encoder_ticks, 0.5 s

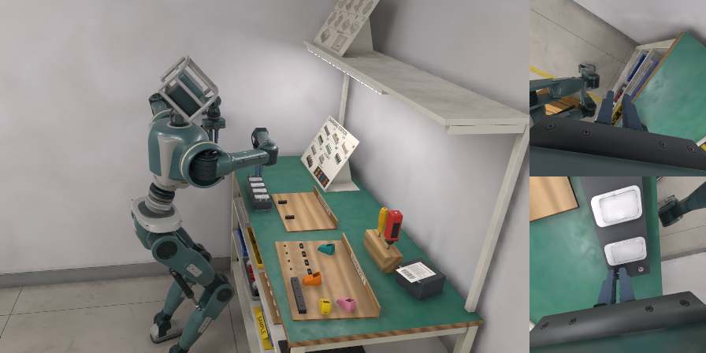R joints 86 -8 -92 63 -93 87 -1, 470 111 67, 0 0 -100, -95 31 1, 8. L joints 134 82 -120 130 -77 97 -45, 318 329 181, 0 0 -100, 100 -3 0, 16. Torso joints 339. Base. Camera -526 -1661 997, 46 78 -42, 87 -48 5
3026,1956,1001,2760,995,3035,2038,8,3572,2981,682,3522,1174,3148,1537,16,339,0,0,2048

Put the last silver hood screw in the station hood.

3023,1955,998,2759,992,3032,2039,5,3572,2981,682,3522,1174,3148,1537,16,339,0,0,2048
